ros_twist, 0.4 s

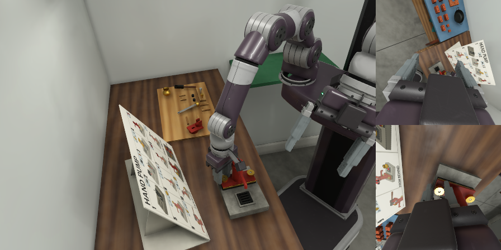R 495 -138 65, 0 0 -100, -100 -6 0, 29. L 518 142 402, 51 -5 -86, 42 -86 30, 94. Base. Camera 909 292 815, -43 -62 -66, -78 63 -8

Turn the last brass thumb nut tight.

right_twist: {linear: {x: 0.008, y: 0.002, z: 0.000}, angular: {x: 0.00, y: 0.00, z: 1.02}}
right_gripper: {position: 0.029}
left_twist: {linear: {x: 0.000, y: 0.000, z: 0.000}, angular: {x: 0.00, y: 0.00, z: 0.00}}
left_gripper: {position: 0.094}
cmd_vel: {linear: {x: 0.000, y: 0.000}, angular: {z: 0.000}}
